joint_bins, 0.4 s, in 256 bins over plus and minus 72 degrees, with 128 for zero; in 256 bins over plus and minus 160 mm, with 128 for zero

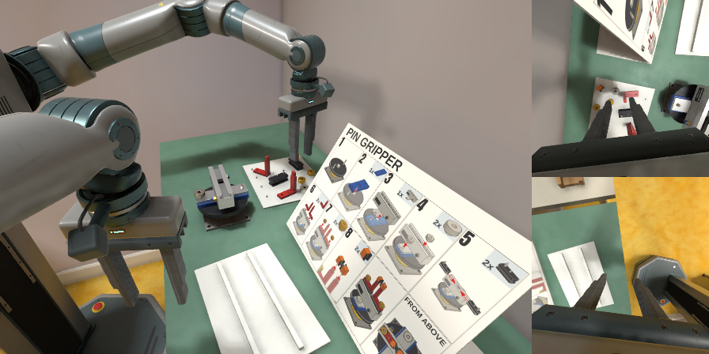R joints 105 48 -102 126 -83 84 -17, 486 -219 148, 0 1 -100, -100 -5 0, 64. L joints 109 25 -123 71 116 -74 -14, 736 225 142, -1 0 -100, -78 -63 1, 41. Torso joints 673. Base. Camera 666 -472 519, -4 84 -55, 100 2 -3

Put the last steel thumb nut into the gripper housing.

128 128 128 128 128 128 128 127 118 127 129 123 123 134 142 81 128 128 128 128
